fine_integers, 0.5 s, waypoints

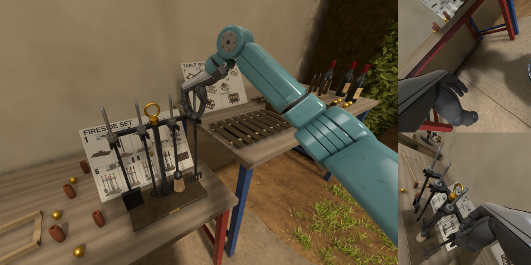R 701 -134 989, 2 0 -100, 71 70 1, 16, tips 15 31 124, 21 61 125, 4 61 125. L 95 420 483, 0 0 -100, -100 0 0, 49, tips 15 -15 124, 21 -79 126, 4 -79 125. Base. Head -15 31. Camera 242 -24 1199, 83 -23 -51, -26 -96 0
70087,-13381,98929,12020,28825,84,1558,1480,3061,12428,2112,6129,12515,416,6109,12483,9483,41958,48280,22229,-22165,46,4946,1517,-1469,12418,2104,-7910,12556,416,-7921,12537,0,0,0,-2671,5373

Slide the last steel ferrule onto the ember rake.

70087,-13381,98729,11937,28776,-16,2229,1456,2701,12456,2125,6549,12538,408,6527,12506,9569,42023,48310,22245,-22165,41,4942,1529,-1417,12418,2101,-7919,12554,420,-7927,12533,37,31,3,-2661,5378
